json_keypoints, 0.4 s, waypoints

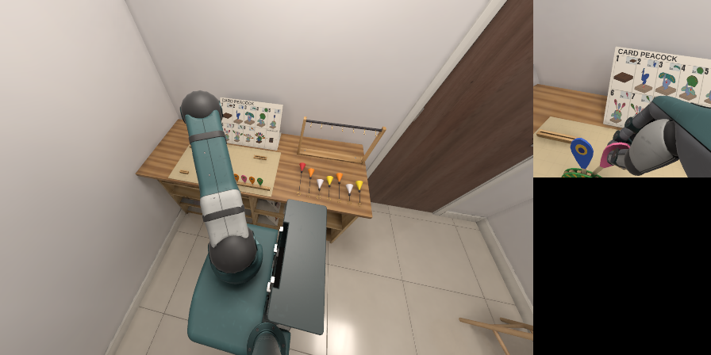R 408 -577 995, 55 -5 -83, -17 -98 -5, 0, tips 15 40 124, 23 51 125, 4 55 125. Base. Head -78 54. Camera -45 102 1717, 12 -57 -81, -98 -21 0
{"arm": {"points": [341.7, -570.8, 1095.3, 409.8, -567.2, 996.0, 406.4, -586.9, 995.0], "thumb": [14.9, 39.7, 124.4], "index": [22.7, 50.6, 125.2], "middle": [4.2, 55.2, 125.3]}, "base": [0.0, 0.0, 0.000], "head": [-1.358, 0.950]}

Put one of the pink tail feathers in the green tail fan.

{"arm": {"points": [344.7, -570.3, 1087.2, 412.7, -566.7, 987.9, 409.3, -586.4, 986.8], "thumb": [17.6, 53.7, 119.4], "index": [20.4, 40.5, 120.8], "middle": [4.3, 51.8, 123.9]}, "base": [-0.9, 0.0, 0.000], "head": [-1.348, 0.951]}
